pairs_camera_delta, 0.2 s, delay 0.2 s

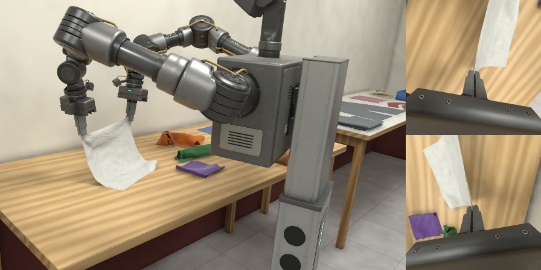R -287 -67 1464, -15 98 13, -88 -19 43, 2. L -404 -12 1245, 1 90 43, 88 19 -43, 2. Base. Camera 1346, 7 -96 -28

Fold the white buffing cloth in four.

R: position x=-26 y=+15 z=+17 rotation rx=+0.1 ry=+0.0 rz=+0.1 grip=-1 | L: position x=-25 y=+15 z=+17 rotation rx=+0.0 ry=-0.1 rz=+0.1 grip=-1 | base forward=+0 left=+0 turn_left=+0.0
